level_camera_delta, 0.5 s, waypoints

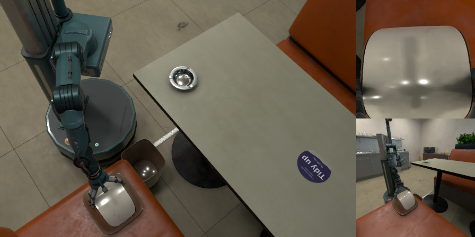R -181 1301 325, 33 86 -38, -78 3 -63, 106, tips 0 -74 116, 10 74 116, -10 76 114. Camera 1847, 7 88 46, 100 -8 0

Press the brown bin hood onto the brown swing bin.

R500468499500501501500t500533510i500472509m500473510
